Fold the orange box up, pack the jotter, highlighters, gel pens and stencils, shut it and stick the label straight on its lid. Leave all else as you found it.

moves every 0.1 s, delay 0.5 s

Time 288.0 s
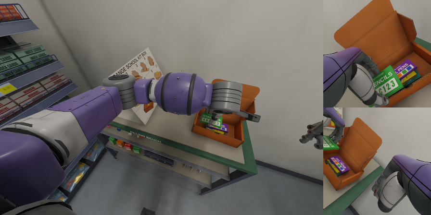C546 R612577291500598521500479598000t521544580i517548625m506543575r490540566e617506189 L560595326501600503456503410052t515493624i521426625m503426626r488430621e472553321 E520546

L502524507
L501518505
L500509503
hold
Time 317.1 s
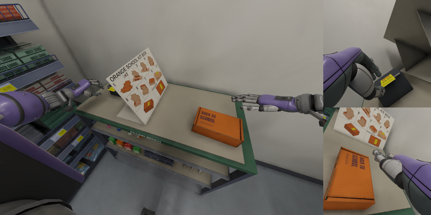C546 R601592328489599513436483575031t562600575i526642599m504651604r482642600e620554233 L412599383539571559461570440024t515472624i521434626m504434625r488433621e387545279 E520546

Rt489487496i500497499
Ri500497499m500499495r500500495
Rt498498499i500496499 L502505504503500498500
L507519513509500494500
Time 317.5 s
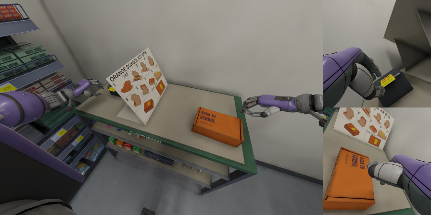C546 R601592328489599513436483575000t545573589i516571629m505557607r487563611e620554233 L412599383539571559461570440024t515472624i521434626m504434625r488433621e387545279 E520546

R500501500t498498499i500498499 L513527520512500492500
Rt499499498 L517522522509500494500
Rt499500499 L515511520505499497500
Rt499500499i500499500 L511504515502499499500
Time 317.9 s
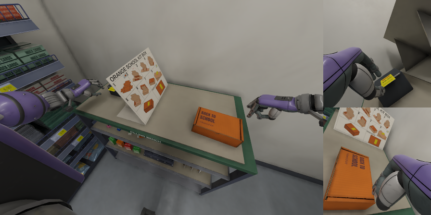C546 R601592328489599513436483575000t524546582i517551626m506544577r490540567e620554233 L412599383539571559461570440024t515472624i521434626m504434625r488433621e387545279 E520546

Ri500500501 L507501510
L503500506
hold
hold
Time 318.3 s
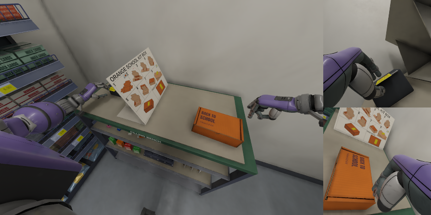C546 R601592328489599513436483575000t522544581i517548624m506543575r490540566e620554232 L417607391545559568468581451024t515472624i521434626m504434625r488433621e398567285 E520546

hold
hold
hold
L499499499
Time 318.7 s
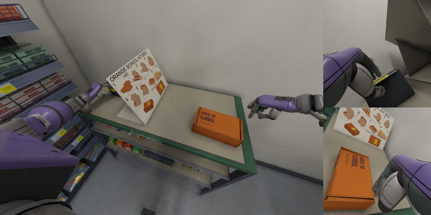C546 R601592328489599513436483575000t521544580i517547624m506543575r490540566e620554233 L420608395545558568469582451024t515472624i521434626m504434625r488433621e401568288 E520546

hold
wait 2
Lt500495500i500505500m500504500r500504500
Li500506500m500505500r500505500
Lt500495500i500506500m500505500
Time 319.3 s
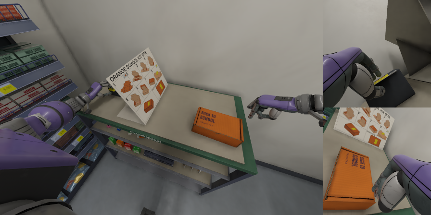C546 R601592328489599513436483575000t521544580i517547624m506543575r490540566e620555233 L420608395545558568469582451024t515472624i521434626m504434625r488433621e400568288 E520546

Lt500496500i500506500m500505500r500505500
Lt500497500i500506500m500505500r500505500
Lt500497500i500506500m500505500r500505500
Lt500496500i500507500m500505500r500505500
Lt500496500m500505500r500505500
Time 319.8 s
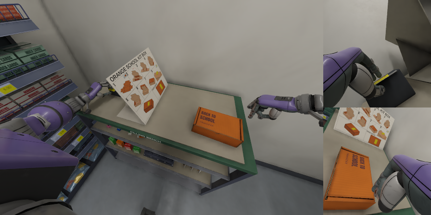C546 R601592328489599513436483575000t521544580i517547624m506543575r490540566e620555233 L420608395545558568469582451016t515468624i521438626m504437625r488437621e400568288 E520546

Lt500496500i500503499m500505500r500505500
Lt500494500m500501500r500504500
Lt500493498i500506498m500502499r500507500
Lt501491497m500502498
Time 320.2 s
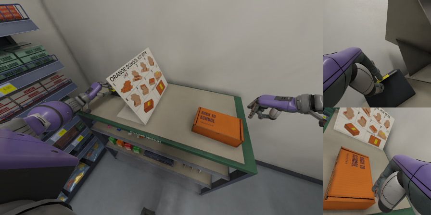C546 R601592328489599513436483575000t521544580i517547624m506543575r490540566e620555233 L420608395545558568469582451007t515465624i521444626m504442625r488442622e400568288 E520546

Lm500503498
hold
hold
L500497500
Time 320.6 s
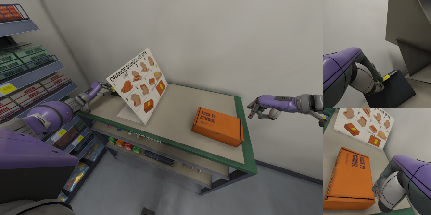C546 R601592328489599513436483575000t521544580i517547624m506543575r490540566e620555233 L420607395545558568469582452002t515464626i521449626m504446626r488448622e400568288 E520546

L501493500
L501489501t500491497i499504499
L500484501t501490497
L500478500t501489496i499506498m500502500
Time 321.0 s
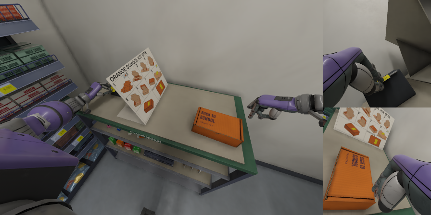C546 R601592328489599513436483575000t521544580i517547624m506543575r490540566e620555233 L420607395545558568469582452001t515464625i521451625m504446625r488453622e400568288 E520546

L500472500t501490497i499508497
L500459500t502490497i499509497
L500447499
L501439498499500501500t503489496m501502498
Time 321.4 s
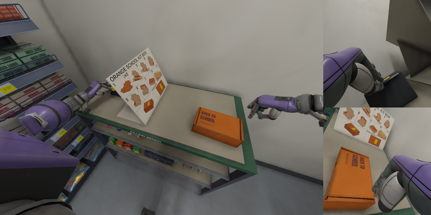C546 R601592328489599513436483575000t521544580i517547624m506543575r490540566e620555233 L420605395545558568469582451000t515462624i521451625m504448624r488453622e399566287 E520546

L502438498498499501500i499509496
L503440498t503488495i499511495m500503498
L503448498499499501500t503486494i499512495
L502468499m500504499
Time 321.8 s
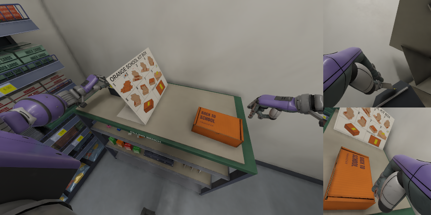C546 R601592328489599513436483575000t521544580i517547624m506543575r490540566e620555233 L420593395544558568469582451000t514459624i521451625m504449625r488453622e393559284 E520546

Lt503487495
L500500500
hold
hold
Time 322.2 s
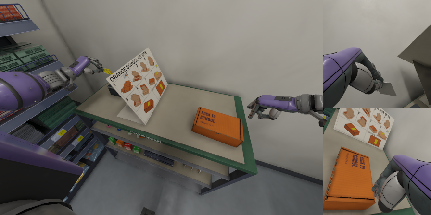C546 R601592328489599513436483575000t521544580i517547624m506543575r490540566e620555233 L420568394543560568469580449000t515459623i521450625m504449624r488453622e386538281 E520546

R488504507498494498500 L508474498499500500500
R477508514496489497500 L517448496497499501500
R475508515496488497500 L530441492497499502500
R482507511497491497500 L542452488497499502500
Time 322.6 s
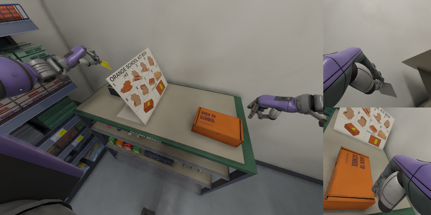C546 R601592328489599513436483575000t521544580i517547624m506543575r490540566e620555233 L421560394542560568468580449000t515458623i522450625m504451624r488453622e386530280 E520546

R489504506499495498500 L553465483498499501500
L557478481498499500500
L555490481499500499500
L548497483499500498500
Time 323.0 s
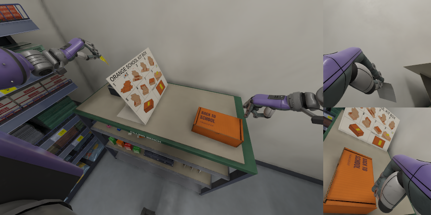C546 R595594331491599508429488569000t521544580i517547624m506543575r490540566e617556241 L426546393541562567468578447000t515458623i522451625m504451624r488453622e387516278 E520546

L546499485500499497500
L551502482501498495500
L559508478502498493500e513533524
L562514477502497491500t504487495m500503498
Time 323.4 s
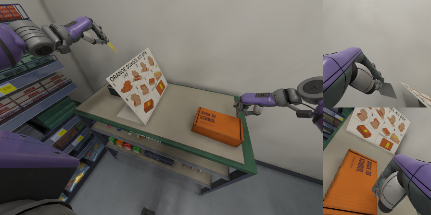C546 R591596333493600506424490564000t521544580i517547624m506543575r490540566e615556245 L447533386539565565468576444000t515458623i522451625m504451624r488453622e385523277 E520546

L558521478501496490500
L558523478502496489500
L559527476502496488500e548570524
L558528476502496487500e556569516
